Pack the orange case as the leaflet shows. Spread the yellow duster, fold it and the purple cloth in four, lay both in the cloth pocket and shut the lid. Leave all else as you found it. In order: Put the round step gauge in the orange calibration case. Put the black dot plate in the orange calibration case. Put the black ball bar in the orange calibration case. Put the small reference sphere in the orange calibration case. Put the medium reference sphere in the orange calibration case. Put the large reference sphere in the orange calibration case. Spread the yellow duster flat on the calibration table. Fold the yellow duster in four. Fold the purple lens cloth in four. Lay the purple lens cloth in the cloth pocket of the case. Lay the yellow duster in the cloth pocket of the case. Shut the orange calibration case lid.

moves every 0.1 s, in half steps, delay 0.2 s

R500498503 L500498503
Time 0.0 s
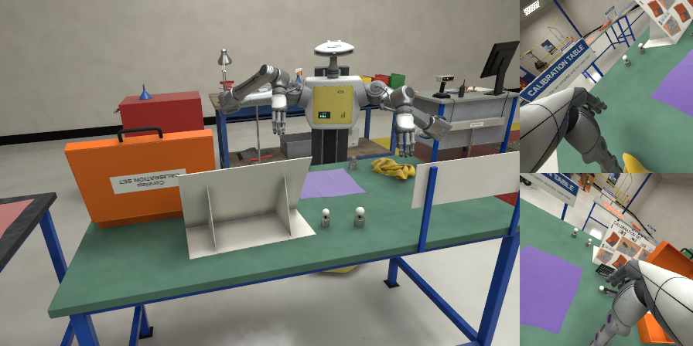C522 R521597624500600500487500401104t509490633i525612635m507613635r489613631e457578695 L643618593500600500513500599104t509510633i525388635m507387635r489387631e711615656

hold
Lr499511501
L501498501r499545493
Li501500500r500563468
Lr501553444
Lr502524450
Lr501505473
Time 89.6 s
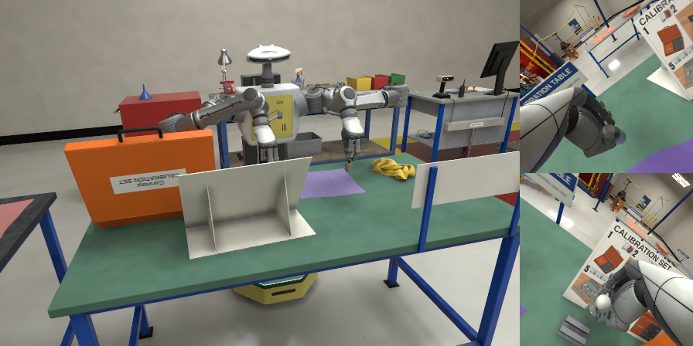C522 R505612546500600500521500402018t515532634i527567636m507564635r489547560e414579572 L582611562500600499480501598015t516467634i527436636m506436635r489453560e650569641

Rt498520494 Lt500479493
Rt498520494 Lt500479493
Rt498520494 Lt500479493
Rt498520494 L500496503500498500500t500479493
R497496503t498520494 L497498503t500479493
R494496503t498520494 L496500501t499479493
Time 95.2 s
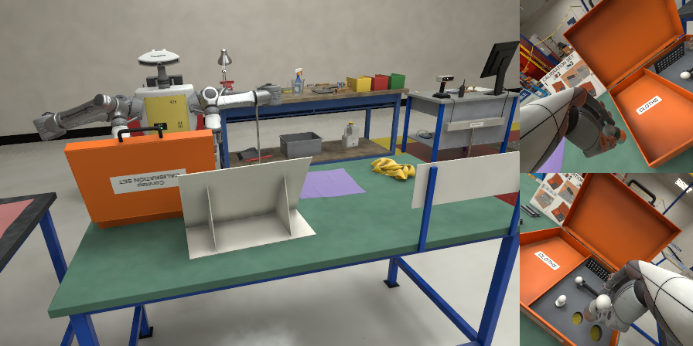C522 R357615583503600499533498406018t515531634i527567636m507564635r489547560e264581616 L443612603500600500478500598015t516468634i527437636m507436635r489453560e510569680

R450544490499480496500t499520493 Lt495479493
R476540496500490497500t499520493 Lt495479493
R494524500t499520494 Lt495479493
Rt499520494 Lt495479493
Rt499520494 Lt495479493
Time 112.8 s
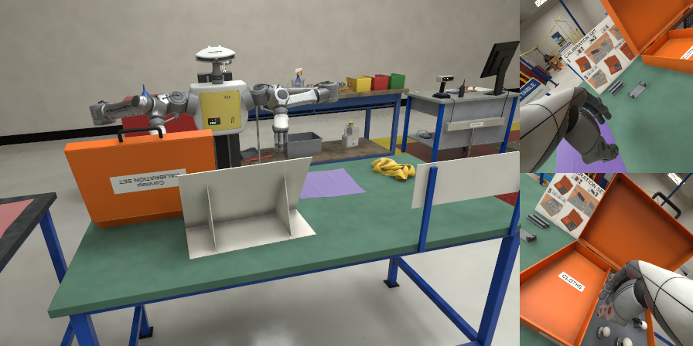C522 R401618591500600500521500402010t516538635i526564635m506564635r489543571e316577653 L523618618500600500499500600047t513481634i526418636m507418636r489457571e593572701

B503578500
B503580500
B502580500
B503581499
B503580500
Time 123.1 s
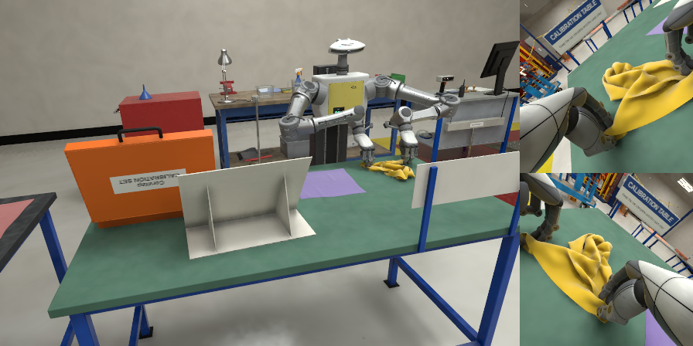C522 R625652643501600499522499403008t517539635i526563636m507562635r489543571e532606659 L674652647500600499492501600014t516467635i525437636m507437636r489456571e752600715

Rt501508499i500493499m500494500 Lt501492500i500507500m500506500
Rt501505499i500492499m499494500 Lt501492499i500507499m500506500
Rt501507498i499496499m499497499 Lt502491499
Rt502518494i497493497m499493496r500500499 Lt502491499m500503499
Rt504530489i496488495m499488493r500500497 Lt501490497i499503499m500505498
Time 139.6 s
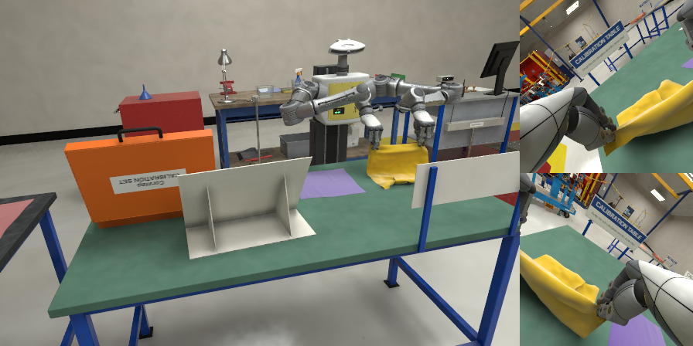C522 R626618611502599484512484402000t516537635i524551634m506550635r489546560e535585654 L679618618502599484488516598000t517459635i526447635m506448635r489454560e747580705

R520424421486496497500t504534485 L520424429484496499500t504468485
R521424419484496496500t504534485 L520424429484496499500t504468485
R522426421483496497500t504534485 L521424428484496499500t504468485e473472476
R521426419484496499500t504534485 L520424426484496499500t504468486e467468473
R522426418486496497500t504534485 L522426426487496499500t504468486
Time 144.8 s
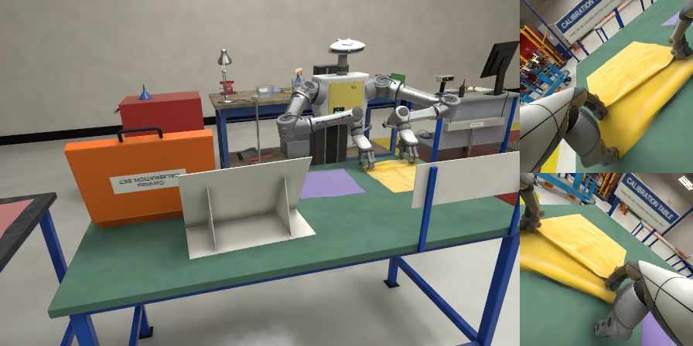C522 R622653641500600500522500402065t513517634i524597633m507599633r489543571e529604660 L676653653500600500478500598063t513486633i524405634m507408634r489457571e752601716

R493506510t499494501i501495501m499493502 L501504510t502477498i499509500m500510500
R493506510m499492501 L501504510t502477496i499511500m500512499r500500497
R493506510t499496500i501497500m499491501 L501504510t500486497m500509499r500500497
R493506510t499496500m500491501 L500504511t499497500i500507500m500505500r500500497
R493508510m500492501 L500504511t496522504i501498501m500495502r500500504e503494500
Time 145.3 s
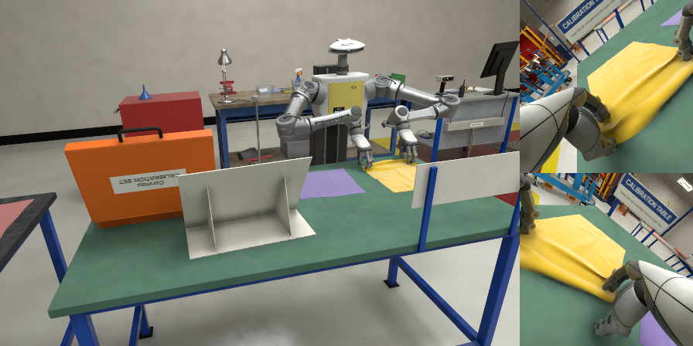C522 R621652642500600499522499402060t513515635i526588636m507595635r489543571e528605660 L676653655500600499478501598035t516467632i525415635m507416634r489457568e753601716

R494506511t500498499i500501500m500493500 L500504511t496524503i501494500m500492501
R496498507m499493500 L500494506i501494500m500493501
R499482496t500500499 L501480496t498511500i500495500m500495501
R503462480t500502500 L504460479t499507500i500498500
R507444465m500502500 L507444465t500501500i500501500m500499500
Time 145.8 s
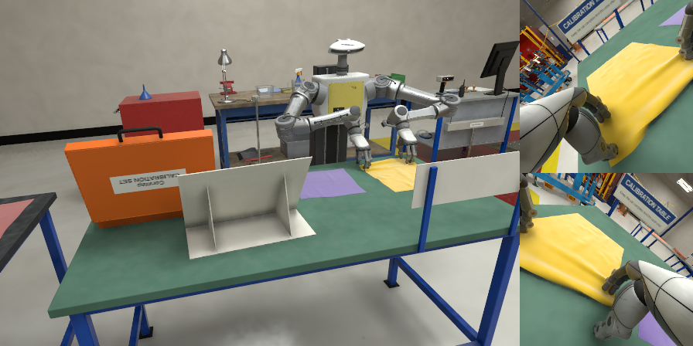C522 R620652644500600499522500402058t512512634i526587635m507585635r489543571e527605660 L677652657500600500478500598055t513484634i526412635m507413635r489457571e753599717

R508438455m501504500 L508438455m500501500
R511438449 L510438450
R510446453 L511446455
R508458466m500501500 L508456466
R503474480 L504472482e499476493
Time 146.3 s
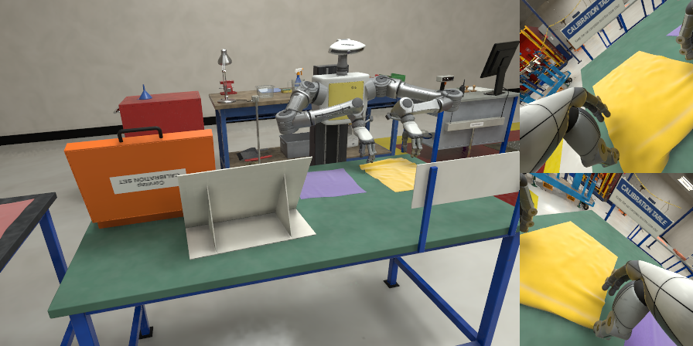C522 R622639633500600500522500402057t513513634i526587635m507587635r489543571e530595657 L679638646500600500478500598058t513487634i526412635m507412636r489457571e753589713

Le500486497
L499496499
hold
L499500501
hold
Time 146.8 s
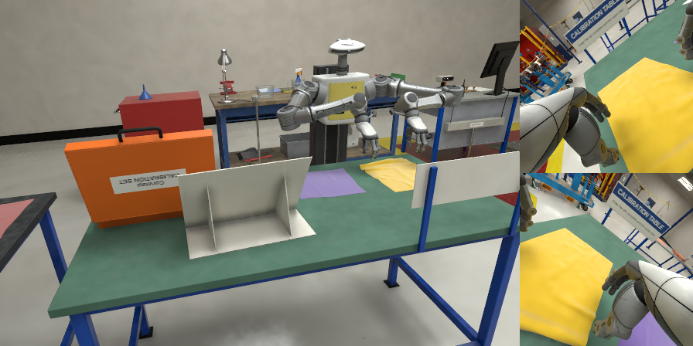C522 R623634629500600500522500402058t513514634i526587635m507588635r489543571e530593656 L680634642500600500478500598058t513487634i526412635m507413636r489457571e752586712

R503498497499500499500t500502500i500498500m500498500 L500500497t500498500i500502500m500503500
R507500479493500499500i500499500m500499500 L504502479493500499500t500499500i500501500m500501499
R511504455489500497500t501510499i499495499m500495499r500500499e510510499 L508504455489500497500t501491500i499504500m500505499r500500499
R520508426482502496500t500501500i500498500m500498500r500500501e517516497 L515508428482498496500t500499500i500502500m500502500r501500500
R525510409477502494500t500503500i500498500m500498500r500500501e524518496 L518510408476498496500t500497500i500502500m500501500r501500500
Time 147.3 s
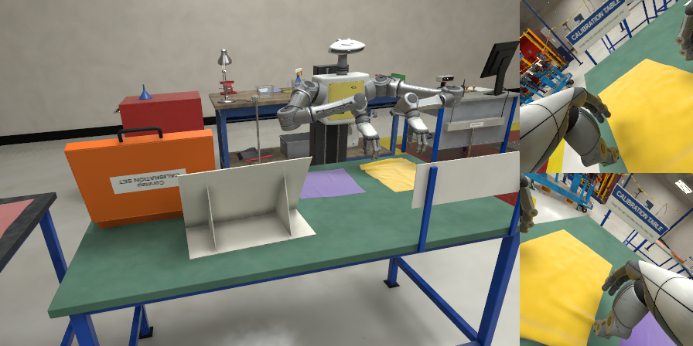C522 R624635625501600496522496402053t513517634i526585635m507586635r489543571e531594656 L681635637501600496478504598053t513484634i526414635m507415635r489457571e751587711

R528512401473502493500t500498500r500500501 L521514400473498493500t501488498i500507499m500506499r500500498
R529512397472502494500 L522514395473498493500t500500501i500501500m500499500r499500500
R528514395473502496500t500499500 L521516397475500494500t500503500m500499500e470534476
R528514395475502494500 L521516397476500496500t499507501m500497501e467528473
R528518395477500494500 L522518395476498496500e462530470
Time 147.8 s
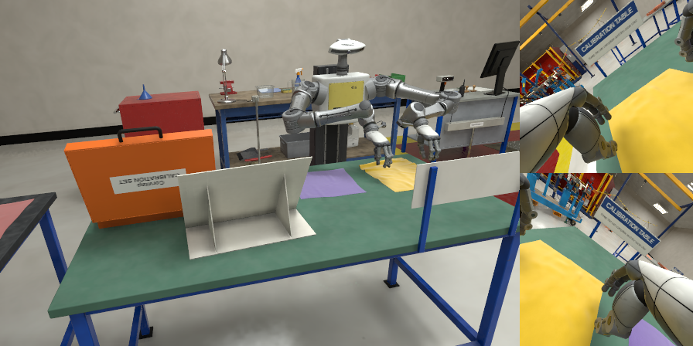C522 R632638599504597477520476405049t513518634i526583635m507584635r489543572e538597654 L686638611506597477478524595046t514480634i526417635m507417635r489457571e745594706

R529518397477500494500 L521518394476498496500
R528518398480502494500 L520520398479500496500
R525520407480502494500 L518520408480500497500
R518524433484500496500 L514524435484500499500e459530476
R508528463489500497500 L508530463490498499500
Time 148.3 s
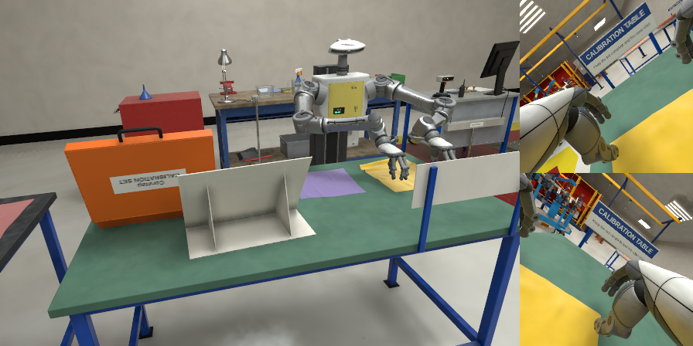C522 R639642574507593463518462409050t513518634i526583635m507584635r489543572e548600653 L691643586510592463478538590050t513482634i526416635m507416635r489457571e737600700

R503526486 L503526486
R500522494 L500520494
R503512483e523512503 L504510484
R506504466e535500498 L508504466
R510502450e554480491 L511502449
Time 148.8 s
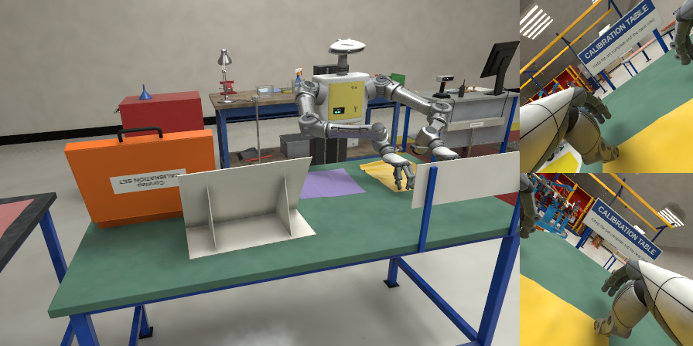C522 R641649565508590457517456412049t513518634i526583635m507584635r489543572e556603653 L693649578511590458478543587049t513482634i526416635m507416635r489457571e730606696

R510502439t500500501e564466490 L513502442
R511502435e574458494 L514502438
R511502435t500499501e589462498 L514502438
R511500438e605470505 L515502439
R510494442t500497500e613484517 L513496445
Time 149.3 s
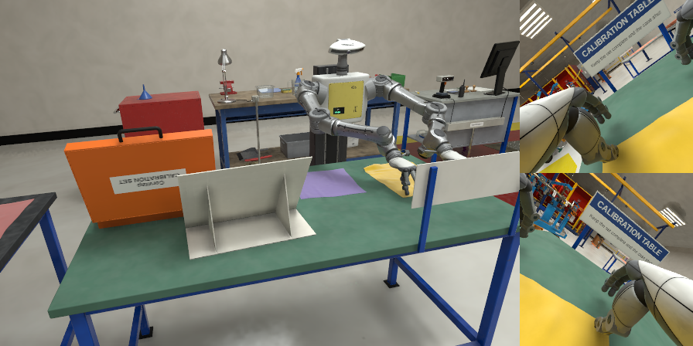C522 R644649550508590458517457411048t513520634i526583635m507584635r489543572e572595652 L697649563511591459478542588049t513482634i526416635m507416635r489457571e719604688

R504476462 L510476465
R500454486 L504454484
R497438503 L501436501
R496440510t500501500 L497440506
R497464508 L499466504
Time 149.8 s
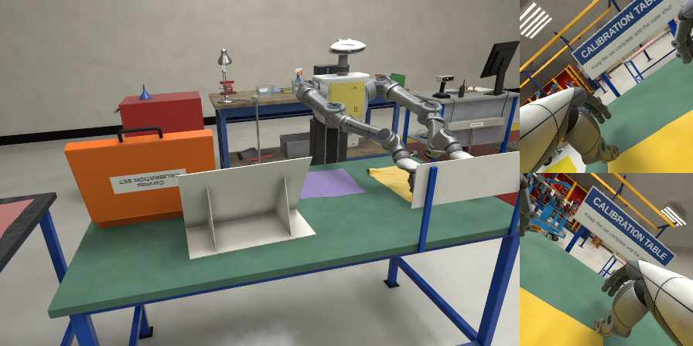C522 R646644541508590458517457411050t513517634i526583635m507584635r489543572e585591653 L699644554511590458478543588050t513482634i526416635m507416635r489457571e712601684

L499488501
R500500506
L500498503
hold
hold
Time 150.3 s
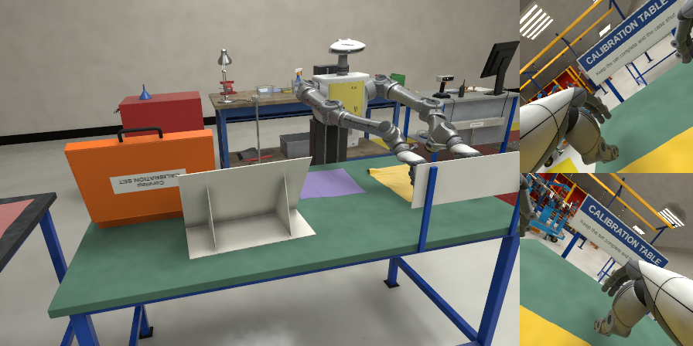C522 R646638541508590457517456412050t513518634i526583635m507584635r489543572e581587652 L699638554511590458478543587050t513482634i526416635m507416635r489457571e714598684

hold
R497498508 L499498504
hold
R496496510
hold
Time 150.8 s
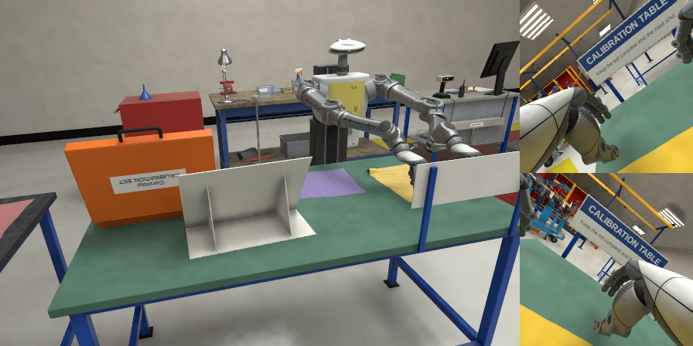C522 R646638541508590457517456412050t513518634i526583635m507584635r489543572e581587652 L699638555511590458478543587050t513482634i526416635m507416635r489457571e714597684

hold
hold
R494496523507500501500t500497500i500503500m500503500 L493496521504502501500t500502500i500498500m500498500
R490494544514498503500t499494500i500507500m500507500 L489496542511502503500t499505500i500494500m500494500e528482508
R482492567521498504500t499493500i500508500m500507500 L486494565521500504500t499507500i500492500m500492500
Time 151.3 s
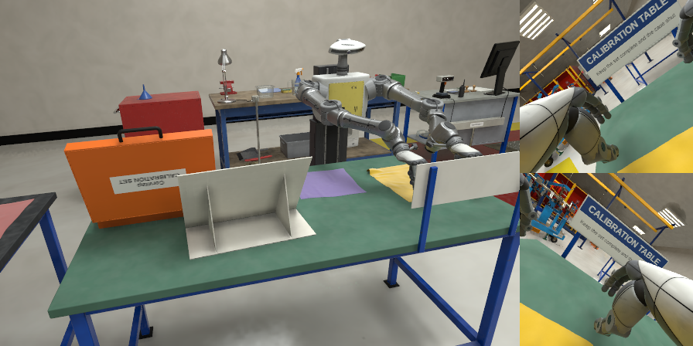C522 R646638543508591458517458411050t513517634i526584635m507584635r489543572e579587651 L698638556510591459478542588050t513483634i526416635m507416635r489457571e715597685

R479494584525496506500i500505500m500505500 L482492581527500507500
R478498593530496507500 L479498592530502507500
R478502596531496506500 L478504596530502507500e544472521
R478508596531498506500 L478510596530502507500e538476521
R476514595528498506500 L479514595528500506500e531480517
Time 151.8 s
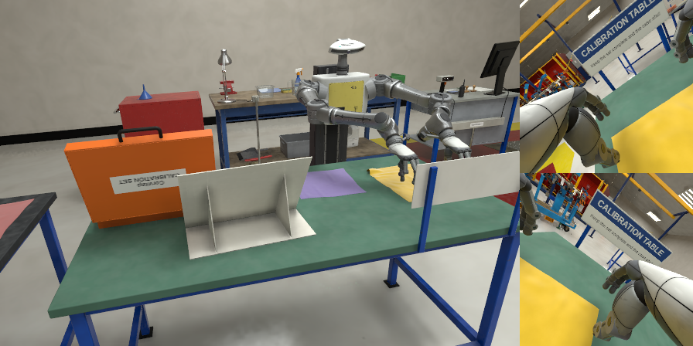C522 R640638563505597478521477405065t512511634i526591635m507592635r489543572e561584650 L694638576505597477477523595065t512489634i526408635m507408635r489457571e729590691

R478516591525496506500 L480518591527500504500
R480518585523496506500 L482518583523502506500
R485514567518498504500 L485516567518502504500
R489512548514500503500 L492512548514500503500
R494506525 L494504525
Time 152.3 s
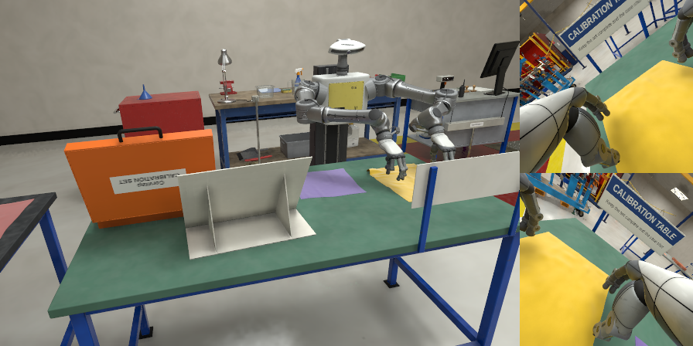C522 R635642585501600496523496403065t512511634i526591635m507592635r489543572e550585650 L689643598501600496477504597065t512489634i526408635m507408635r489457571e737588697

R497502511
hold
hold
hold
hold
R500498500
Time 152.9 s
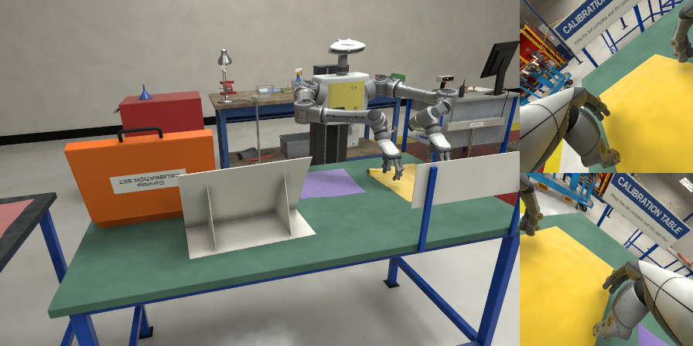C522 R634643588500600500523500403065t512511634i526591635m507592635r489543572e549585651 L688643601500600500477500597065t512489634i526408635m507408635r489457571e738588697

R501498499
hold
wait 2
R497514503t501503500i500496500m500497500 L500514503t501496500i500503500m500503500
R497530503t501505500i500495500m500495500 L499530501t501494500i500505500m500505500
R497540503t501505500i500495500m500495500 L499540501499500499500i500505500m500505500
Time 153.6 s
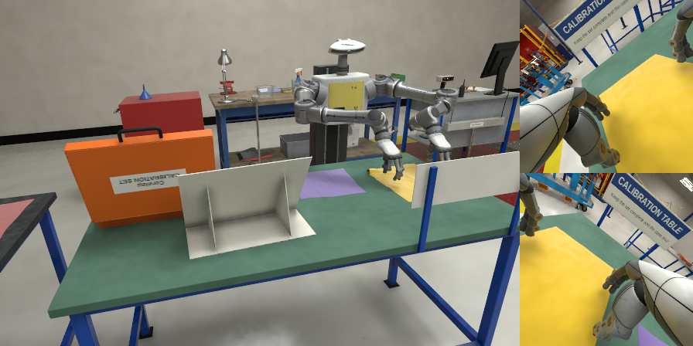C522 R635643588500600500523500403065t512511634i526591635m507592635r489543572e549585651 L688643601500600500477500597065t512489634i526408635m507408635r489457571e738588697

R499534501497498500500t501504500i500495500m500495500 L499534501t501496500i500505500m500505500
R500526503t501504500i500495500m500495500 L499526504497500500500t501496500i500505500m500505500e494512497
R499516504t501504500i500495500m500495500 L499514504i500505500m500505500e496510499
R500506503499500499500t501504500i500495500m500495500 L500506503t501496500i500505500m500505500e496508499
Rt501504500i500495500m500495500 Lt501496500i500505500m500505500e494508497
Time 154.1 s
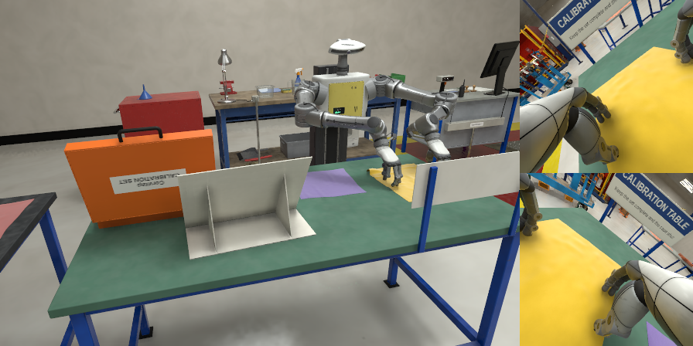C522 R634652588500600499524499403050t513517634i526583635m507583635r489543572e549589651 L688652601500600499477501597049t513482634i526416636m507416635r489457571e737592698

Rt501504500i500495500m500495500 Li500505500m500505500
Rt501504500i500495500m500495500 Lt501496500i500505500m500505500
Rt501505500i500495500m500495500 Lt501496500i500505500m500505500
Rt501505500i500495500m500495500 Lt501495500i500505500m500505500
Rt501505500i500495500m500495500 Lt501495500i500505500m500505500
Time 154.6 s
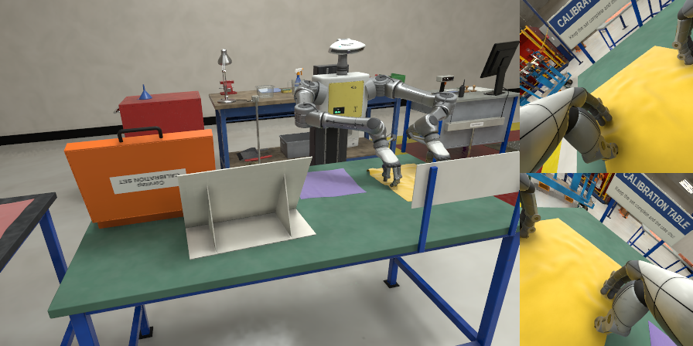C522 R634652588500600499524499403039t514521634i526575635m507576635r489543572e549589651 L688652601500600499477501597038t514478634i526424636m507424636r489457571e737593698

Rt501506500i500495500m500495500 Lt501495500i500506500m500506500
Rt501506500i500495500m500495500 Lt501494500i500506500m500506500
Rt501506500i500495500m500495500 Lt501494500i500506500m500506500
R499502501t501507500i500495500m500495500 Lt501494500i500506500m500506500
Rt501507500i500495500m500495500 Lt501494500i500506500m500506500
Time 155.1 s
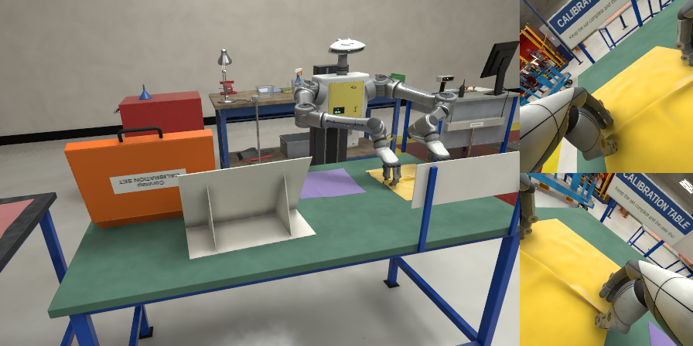C522 R634652588500600499524499403026t514526635i526567635m507568635r489543572e549589651 L688652601500600499477501597024t515473635i526433636m507432636r489457571e737593697

Rt501507500i500495500m500495500 Lt501494500i500506500m500506500
Rt501507500i500495500m500495500 Lt501494500i500506500m500506500
Rt501508500i500495500m500495500 Lt501493500i500506500m500506500
Rt501508499i500494500m500494500 Lt501493499i500507499m500506499
Rt501509499i500494500m500494500 Lt501493499i500507498m500506499
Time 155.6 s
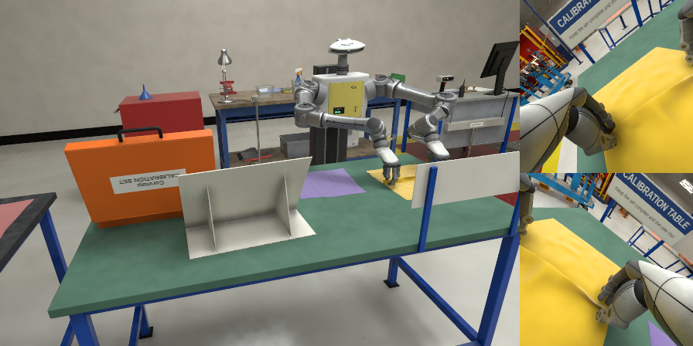C522 R634652588500600499524499403011t516533635i526560636m507561636r489543572e549589651 L688652601500600499477501597008t516466635i526442636m507441636r489457571e737593697

Rt501508499i500494499m500494500 Lt501493500m500506500
Rm500495500
Rt501508498i498496499m499496498r500500499 Lt501492498i498502500m499505498
Rt502521493i496490496m499490494r500500497 Lt502479492i496509497m498511493r500500498
R500500503t504531487i495485494m498485491e506510500 L500500503t504469486i495514494m498517490r500500497
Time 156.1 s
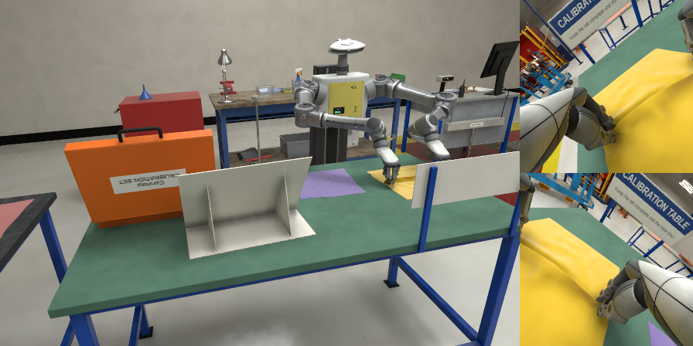C522 R634652588501600499524499403000t516538635i527554636m507555637r489543572e549589651 L688652601500600498477502597000t516461636i527447635m507446637r489457571e737593697

R499484501t504534485i495484493m498484491r500500497e503504500 L500484503t504466485i495516493m499517490r500500497
R499468501501500501500t504534485i494486494r500500497 L499468501501500501500t504468486r500500497
R499458501t504533485i493488494r500500497 L499458501t504469486i493514494r500500497
R499462504501500501500t504533486r500500497 L500462503503500500500t504469486i495516493r500500497
Rt504533485r500501497 Lt504469486i497517492r500499497
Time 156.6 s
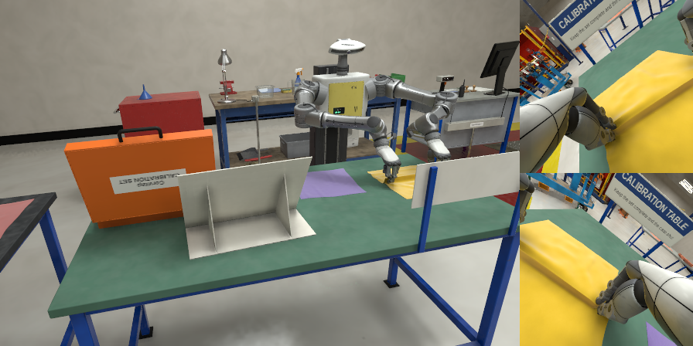C522 R634648588500600499524499403000t517540635i527551635m507553635r489543567e549588651 L688649601500600499477501597000t517458635i524447635m506448636r489456567e738590697

Rt504533486r500501497 L501492501t504469486r500499497
Rt504533485r500501497 Lt504469486i494515493r500499497
R499498501t504533485r500501497 Lt504469485r500499497
Rt504533485 Lt504469486
Rt504533485r500501499 Lt504469486r500499499
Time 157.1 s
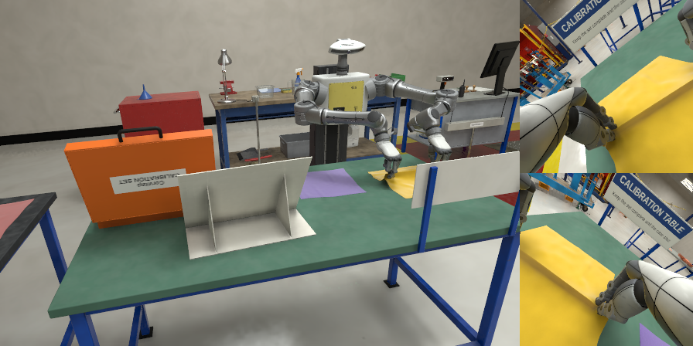C522 R634645588500600500524500403000t517540635i528550634m507553635r489545562e549586651 L688645601500600500477500597000t517458635i526447635m506449635r489455562e738588697

Rt504533485r500502499 Lt504469486i496517492r500499499
R493490507t504533485 L494490511500498500500t504469486
R486476517500498500500t504533485 L483476528500496500500t504469486
R475456531501494499500t504533485 L468458547499494499500t504469486i493515493e507480504
R466442543501490499500t504533485 L456444564499492499500t504469486e504468499
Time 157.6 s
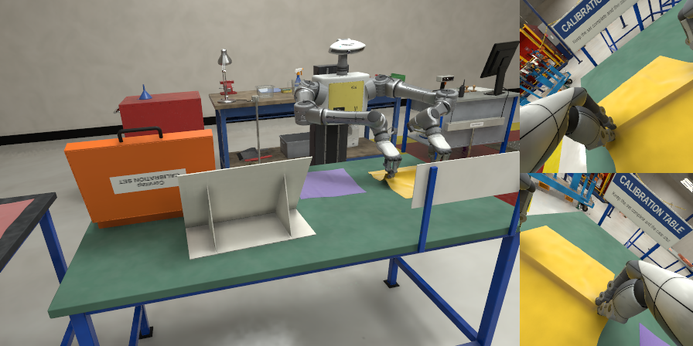C522 R634644589500600500524500403000t517540635i528550634m507553635r489547560e547585651 L687644602500600500476500597000t517458635i528448635m506449635r489454560e738588697

R459434550500490500500t504533485 L449434574500490500500t504469486i493514494
R459432552500490500500t504533485 L446432577503488500500t504469486
R462430550501488499500t504533485 L445432578503488500500t504469486
R462434550503488500500t504533485 L442436581503488500500t504469485i497517492
R463438545503484500500t504533485 L441438582501486499500t504469485
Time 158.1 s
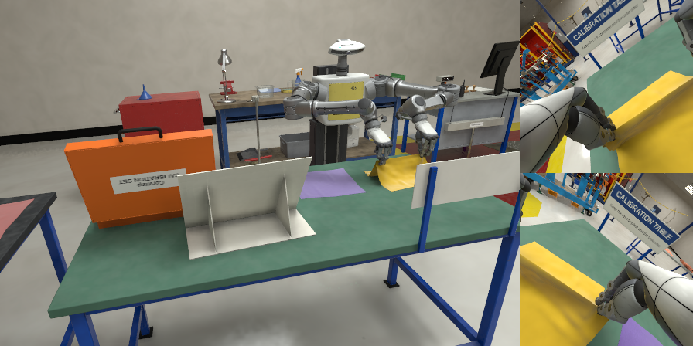C522 R625629599500600499531499405000t517540635i528550634m507553635r489547560e532577654 L676629618500600499468501595000t517458635i522447635m506449635r489454560e740580698

R466440543501482501500t504533485 L439442584501482499500t504469486e466464475
R468444541501480501500t504533485 L438444585503480500500t504469486i495517492e460442472
R470446541503480500500t504533485 L438446585503480500500t504469486e455406475
R473448538501478499500t504533485 L438448585504480499500t504469486e449378480
R477452534501478499500t504533485 L442452584504480499500t504469486i494516493e436368487
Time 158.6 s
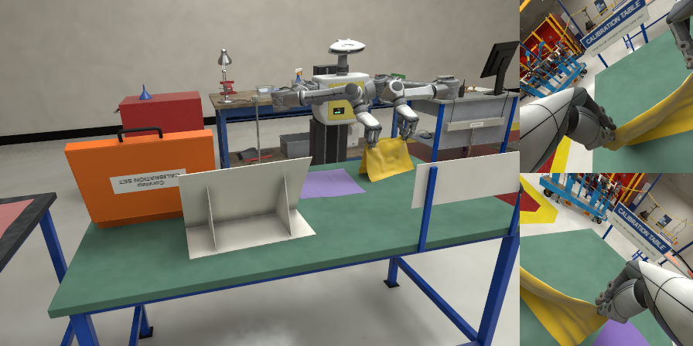C522 R616614610500600499545499411000t517540635i528550634m507553635r489547560e520569659 L661615639499600498454501589000t517458635i526447635m506449635r489454560e733567693

R499482513500482500500t504533485 L469482554503482500500t504469486e453390502
R530526482501488501500t504533485 L509524506503488500500t504469486e484448507
R554560455501492501500t504533485 L542558469503492500500t504469486i493514494e514510506
R562570446t504533485 L554570455t504469486
R559572449500498500500t504533485 L554572455500496500500t504469486
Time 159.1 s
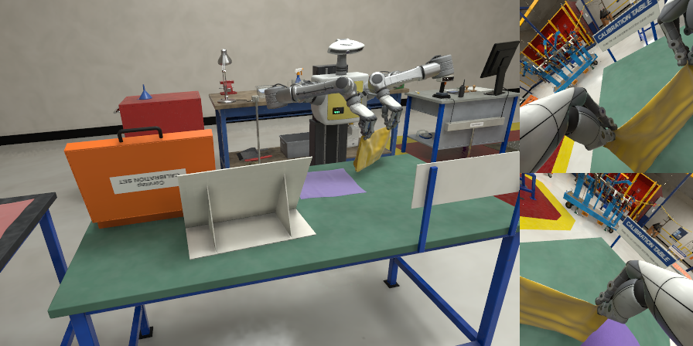C522 R616611612500600500558500418000t517540635i528550634m507553635r489547560e521571659 L654612650501600499442501581000t517458635i528449635m506449635r489454560e726548692

R556572452499498499500t504533485 L551570457t504469486
R556572452t504533485 L552574456t504469486
R558576448t504533485 L555578450t504469486
R559580446t504533485 L558580448499500501500t504469486
R558580448t504533485 L561578447t504469486
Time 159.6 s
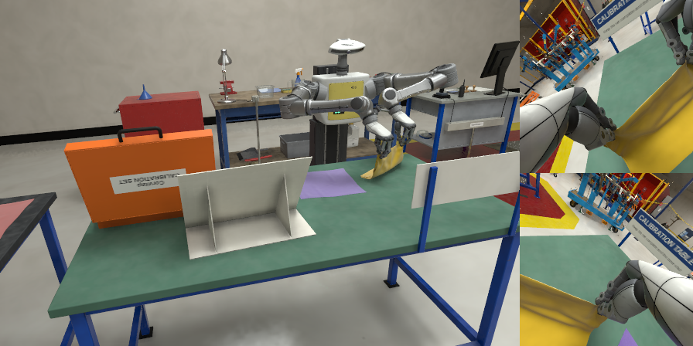C522 R629628600500600501559501420000t517540635i528550634m507553635r489547560e534580654 L666629639501600500440500580000t517458635i526448635m506449635r489454560e731558693

R555568453t504533485 L556568452t504469486
R548552457t504533485 L549552459t504469486
R541536465t504533485 L541536465t504469486
R532526470t504533485 L534526469t504469486
R523514480t504533485 L523516480t504469486
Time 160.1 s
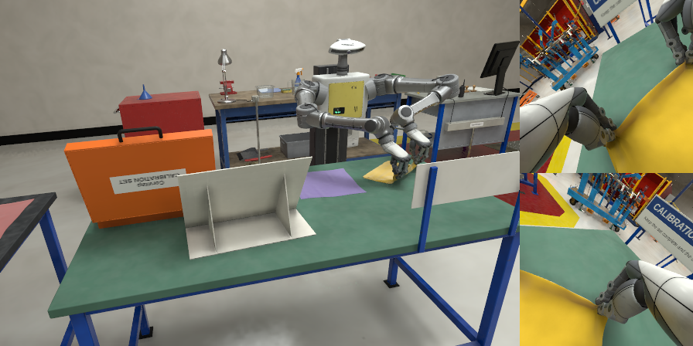C522 R643647586500600501559501420000t517540635i528550634m507553635r489547560e553590651 L680647626500600501440499580000t517458635i526448635m506449635r489454560e736571695

Rt504533485 Lt504469486
R503498500t504533485 Lt504469486
Rt504533485 L499498501t504469486
Rt504533485 Lt504469486
Rt504533485 Lt504469486
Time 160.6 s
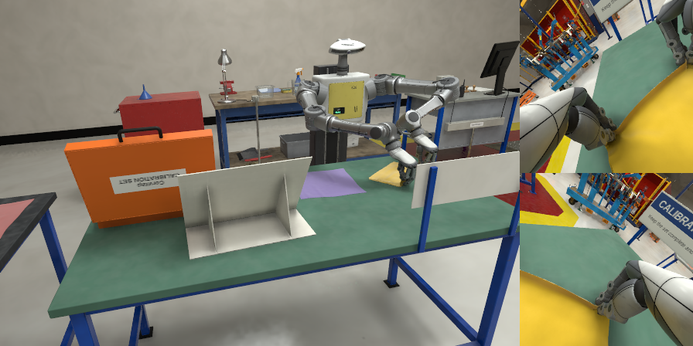C522 R648651582500600500559500419000t517540635i528550634m507553635r489547560e561593651 L685651622500600500440500580000t517458635i526448635m506449635r489454560e738574696

Rt504533485 Lt504469486
Rt504533485 Lt504469486
Rt504533485 Lt504469486
Rt504533485 Lt504469486
Rt504533485 Lt504469486
Rt504533485 Lt504469486
Rt504533485 Lt504469486
Rt504533485 Lt504469486
Rt504533485 Lt504469486
Rt504533485 Lt504469486
Rt504533485 Lt504469486
Rt504533485 Lt504469486
Rt504533485 Lt504469486
R499498504500498500500t504533485 Lt504469486
Rt504533485 Lt504469486
Rt504533485 Lt504469486
R499498501t504533485 Lt504469486
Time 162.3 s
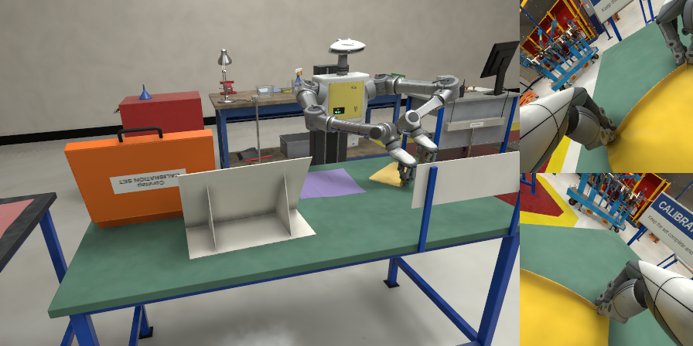C522 R648651582500600500560500420000t517540635i528550634m507553635r489547560e561593651 L685651621500600500440500580000t517458635i526449635m506449635r489454560e738574696

Rt504533485 Lt504469486
Rt504533485 Lt504469486
Rt504533485 Lt504469486
Rt504533486 Lt504469486
Rt504533485 Lt504469486
Rt504533485 Lt504469486
Rt504533485m498485491 Lt504469486
Rt504533485 Lt504469486
Rt504533485 Lt504469486
Rt504533485 Lt504469486
Rt504533485 Lt504469486
Rt504533485 Lt504469486
Rt504533485 Lt504469486
Rt504533485 Lt504469486
Rt504533485 Lt504469486
Rt504533485 Lt504469486
Rt504533485 Lt504469486
Rt504531486i494490495m498487492 Lt503471487i495513494m499512492
R500496503t500513494i498503500m500503498r500498503 L499496501t500489495i499496501m501496498r500501503
R500494503t496484500i500526504m500524502r500497507 Lt496518500i503473503m501475502r500501507
Rt495469500i499537502m500535501r500498506 Lt494534500i502461500m500463501r500501508
Rt494463500i499534500m499531500r500498507 Lt494537500i501464498m500462499r500501506
